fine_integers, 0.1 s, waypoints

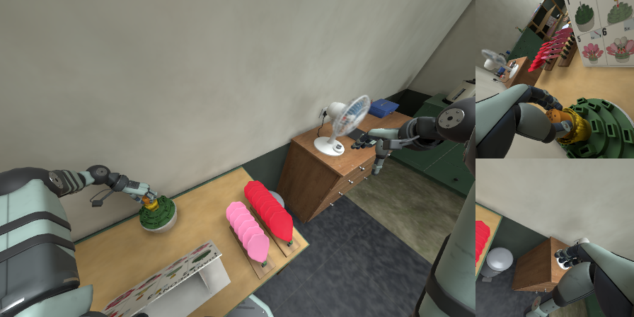R 453 -329 522, 0 0 -100, 100 0 0, 81, tips 13 -10 103, 18 89 104, 3 90 105, -11 90 102. L 473 407 216, -1 -1 -100, -18 98 -1, 23, tips 17 -25 104, 19 -57 104, 4 -63 105, -9 -36 47. Base. Camera 134 7 825, 71 2 -71, 3 -100 0
45285,-32926,52167,22213,22207,-32,8060,1251,-1034,10330,1776,8897,10428,330,8962,10528,-1056,8989,10218,47302,40743,21643,2863,-31211,140,2263,1686,-2456,10440,1935,-5688,10407,429,-6272,10464,-861,-3580,4734,0,0,0

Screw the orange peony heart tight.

45343,-33026,52119,22220,22216,-10,8060,1251,-1032,10330,1776,8896,10428,329,8961,10529,-1056,8987,10219,47421,40605,21629,2945,-31199,184,762,1020,-4469,9730,1923,-5646,10374,481,-5580,10274,-858,-3598,4700,1,-22,-1
